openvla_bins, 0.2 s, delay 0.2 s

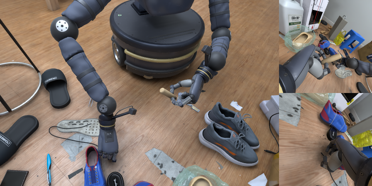R -119 251 767, -18 65 74, 23 76 -61, 7, tips 17 31 105, 18 62 107, 6 43 73, -10 40 65, -21 39 59. L 112 17 674, -92 29 28, -9 -83 55, 6, tips 18 -31 107, 19 -60 109, 6 -45 62, -10 -42 56, -22 -42 51. Camera 765, 7 -64 -77

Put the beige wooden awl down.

128 130 130 128 128 128 22 128 128 128 128 128 128 128 128 128 128 128 128 128 128 128 128 128 128 128 128 128 0 128 128 128 128 128 128 128 128 128 128 128 128 128 128 128
